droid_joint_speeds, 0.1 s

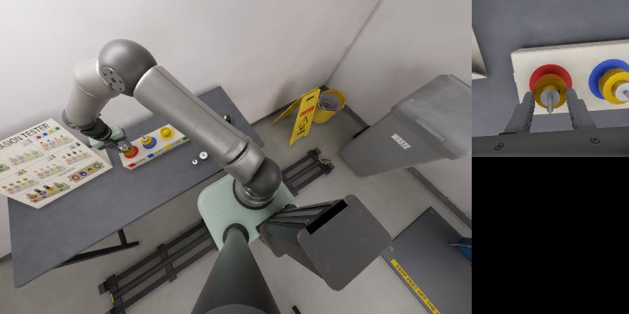R joints -25 51 23 82 -23 51 55, 507 388 106, 0 0 -100, -1 -100 0, 40. Torso joints 534. Base. Camera -19 120 755, 31 -20 -93, -53 -85 0

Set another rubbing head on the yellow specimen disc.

[0.04, -0.22, 0.06, -0.01, 0.09, 0.23, -0.06, 0.63, 0.000, 0.000, 0.000, 0.00]
